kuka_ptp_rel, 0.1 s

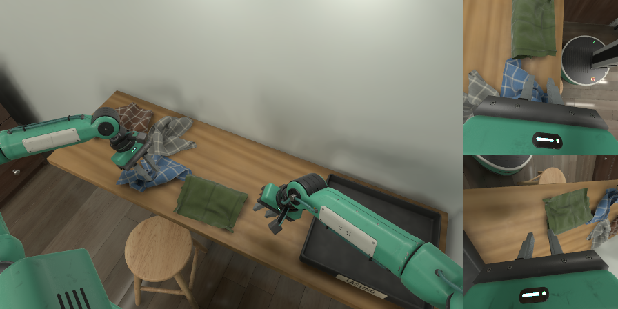R joints 116 39 -121 111 -60 47 50, 541 -89 106, 1 46 -89, -10 89 45, 30. L joints 93 70 -92 115 112 -69 -55, 508 271 103, 1 -49 -87, -99 9 -6, 27. Torso joints 579. Base. Camera 133 -191 927, 53 26 -80, 44 -90 0

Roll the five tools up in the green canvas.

R: PTP_REL {A1 0.19, A2 -0.39, A3 -0.35, A4 -0.36, A5 0.80, A6 0.00, A7 2.68}
L: PTP_REL {A1 -0.26, A2 -0.11, A3 0.01, A4 -0.43, A5 0.54, A6 0.17, A7 -0.03}
